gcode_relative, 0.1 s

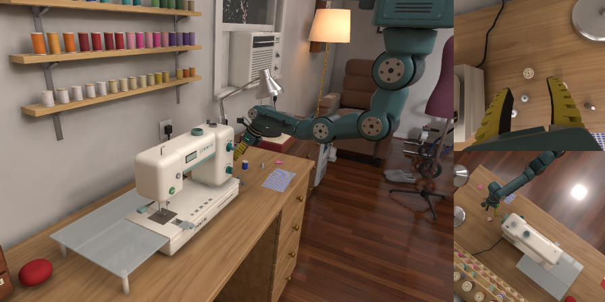R 543 -163 98, 48 6 -87, 9 -100 -2, 65. Base. Camera -4 952 632, 44 -81 -38, -87 -49 3

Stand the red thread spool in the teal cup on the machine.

G91 G1 X0.3 Y0.1 Z-0.8 A0.1 B-0.1 C0.5 S61.8
